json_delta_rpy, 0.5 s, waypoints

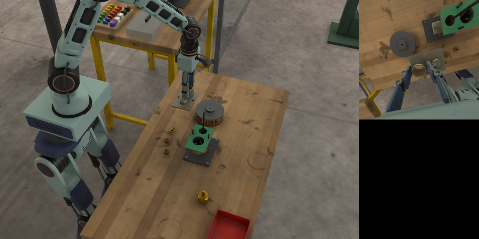R 398 268 185, 0 0 -100, 1 -100 0, 47. Base. Camera 788 -823 1185, -26 65 -71, 93 37 0

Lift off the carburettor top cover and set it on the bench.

{"arm": {"position": {"x": -42.5, "y": 48.0, "z": -97.7}, "rotation": {"roll": 0.1, "pitch": 0.1, "yaw": 0.0}, "grip": 0.27}, "base": {"forward": 0.0, "left": 0.1, "turn_left": 0.0}}
